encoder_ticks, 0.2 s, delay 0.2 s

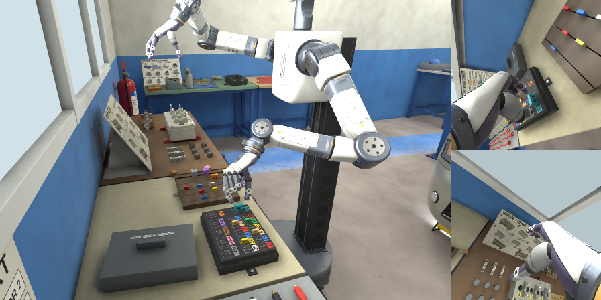R joints 100 24 -69 92 -115 99 -118, 595 -63 1261, 0 0 -100, 100 0 0, 96, tips 15 -12 123, 21 106 124, 4 106 125, -13 107 122, -28 104 102. L joints -17 44 -4 127 -2 -81 29, 400 416 877, -5 45 -89, -99 -17 -3, 21, tips 15 -22 124, 15 -72 126, 6 -44 73, -10 -40 65, -21 -39 59. Torso joints 763. Base. Camera 579 1133 1352, -17 -90 -39, -98 19 0
3181,2326,1259,3100,743,3172,700,96,15,-12,123,21,106,124,4,106,125,-13,107,122,-28,104,102,1854,2548,2001,3497,2022,1132,2380,21,15,-22,124,15,-72,126,6,-44,73,-10,-40,65,-21,-39,59,763,0,0,2048

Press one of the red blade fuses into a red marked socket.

3181,2326,1259,3101,743,3172,700,96,15,-12,123,21,106,124,4,106,125,-13,107,122,-28,104,102,1904,2364,1935,3564,1900,930,2520,15,16,-28,123,16,-65,124,6,-44,74,-10,-40,65,-21,-39,59,763,0,0,2048
